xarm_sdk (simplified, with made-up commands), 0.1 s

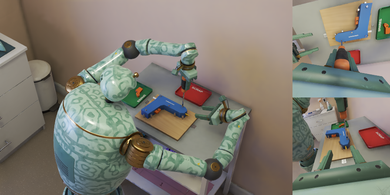R 568 -163 119, -25 88 -41, 96 27 -1, 56. L 570 -37 204, -1 0 -100, 14 99 0, 29. Base. Camera -445 -1040 1514, 43 56 -70, 79 -61 0
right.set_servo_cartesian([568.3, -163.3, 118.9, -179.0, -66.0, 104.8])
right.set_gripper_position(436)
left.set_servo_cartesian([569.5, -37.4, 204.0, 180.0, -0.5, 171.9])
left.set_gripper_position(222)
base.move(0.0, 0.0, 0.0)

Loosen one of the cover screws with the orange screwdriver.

right.set_servo_cartesian([568.1, -163.2, 118.9, -178.9, -66.0, 104.8])
left.set_servo_cartesian([568.2, -38.5, 204.3, 180.1, -0.1, 142.4])
left.set_gripper_position(0)
base.move(0.1, -0.1, 0.0)
